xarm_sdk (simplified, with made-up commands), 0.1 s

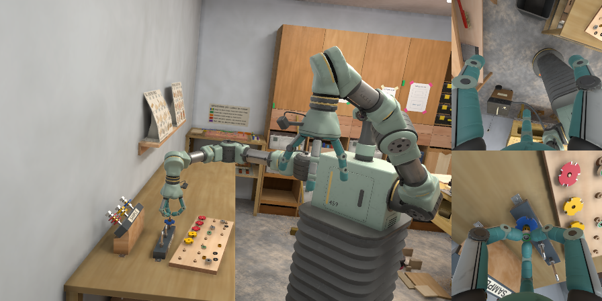R 408 -614 92, 0 0 -100, 27 96 0, 15, tips 0 -16 131, 13 8 131, -13 8 131. L 562 113 504, 0 0 -100, 0 -100 0, 142, tips 0 82 147, 71 -41 147, -71 -41 147. Base. Camera 1254 514 711, -69 -69 -22, -72 69 10
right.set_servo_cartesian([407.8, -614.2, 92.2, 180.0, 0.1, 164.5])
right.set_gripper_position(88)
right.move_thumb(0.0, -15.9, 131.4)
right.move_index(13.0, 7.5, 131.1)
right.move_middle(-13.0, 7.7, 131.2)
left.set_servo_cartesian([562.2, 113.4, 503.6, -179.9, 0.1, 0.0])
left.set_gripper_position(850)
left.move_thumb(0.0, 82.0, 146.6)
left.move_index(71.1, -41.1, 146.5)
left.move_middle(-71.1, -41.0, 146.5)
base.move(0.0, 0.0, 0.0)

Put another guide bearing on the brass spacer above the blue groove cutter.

right.set_servo_cartesian([407.1, -614.3, 84.4, 180.0, 0.1, 164.5])
right.set_gripper_position(2)
right.move_thumb(0.0, -7.9, 126.1)
right.move_index(3.9, -0.2, 123.9)
right.move_middle(-2.5, 1.2, 123.2)
left.set_servo_cartesian([562.2, 113.3, 503.6, -180.0, 0.0, 0.0])
base.move(-0.1, -0.1, 0.0)
